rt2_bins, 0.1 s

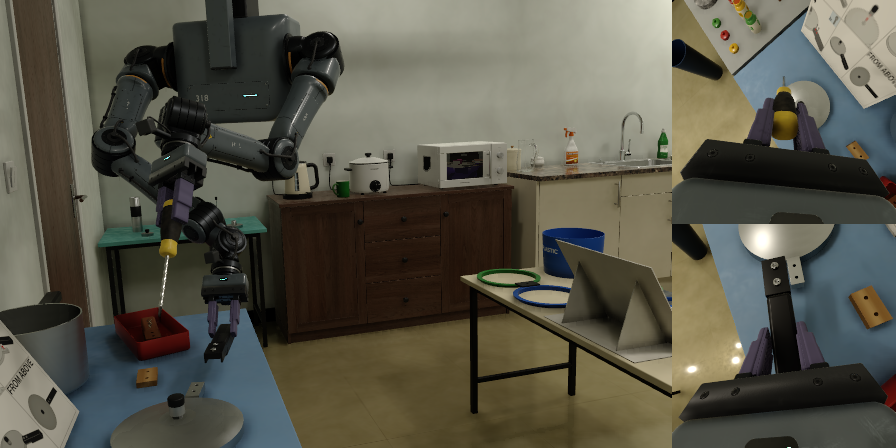R 471 99 84, 65 14 -74, 21 -98 0, 34. L 698 123 362, 61 11 -79, -29 -89 -35, 29. Base. Camera 1608 592 513, -96 -20 -17, -20 98 -4

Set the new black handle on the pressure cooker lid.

0 138 132 126 128 128 129 255 128 128 128 128 128 128 255 128 128 128
